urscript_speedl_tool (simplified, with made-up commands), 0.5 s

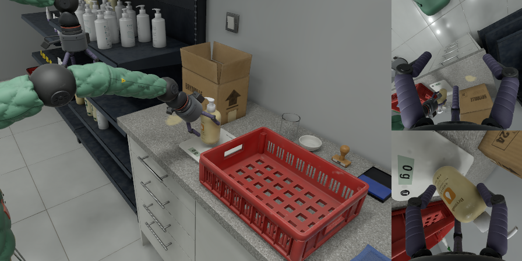R 42 582 991, 55 74 39, -20 -33 92, 86. L -411 413 1054, 0 100 0, -59 0 80, 102. Camera 697, 0 52 85, 100 0 0

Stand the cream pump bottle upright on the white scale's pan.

right: speedl(in_tool([0.009, -0.008, 0.015, 0.00, 0.00, 0.00]), a=5)
right: rq_move(63)
left: speedl(in_tool([0.001, 0.000, 0.000, 0.00, 0.00, 0.00]), a=5)
left: rq_move(0)
